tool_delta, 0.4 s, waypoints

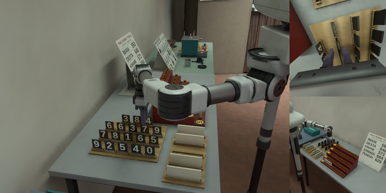R -25 566 966, 0 100 0, -24 0 -97, 26. Base. Camera 664, -2 43 90, 100 4 0

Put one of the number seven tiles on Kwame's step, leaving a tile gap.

R500500516500500500500 B500500500
